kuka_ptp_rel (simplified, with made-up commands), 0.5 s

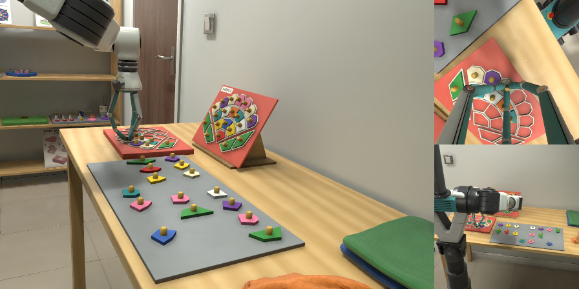R joints 61 18 -87 91 62 -84 -36, 545 23 818, 1 1 -100, -35 94 0, 8, tips 0 -9 199, 9 6 199, -9 5 199. Torso joints 448. Base. Camera 193 -1096 1125, 50 82 -26, 86 -50 6

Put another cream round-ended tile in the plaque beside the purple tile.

PTP_REL {A1 -0.08, A2 -0.03, A3 -0.04, A4 -0.19, A5 -0.06, A6 0.13, A7 -0.11}
GRIP(13.0)
SET_thumb({thumb_x 0.0, thumb_y -12.4, thumb_z 3.7})
SET_index({index_x 16.0, index_y 9.0, index_z 5.2})
SET_middle({middle_x -16.2, middle_y 9.2, middle_z 5.4})
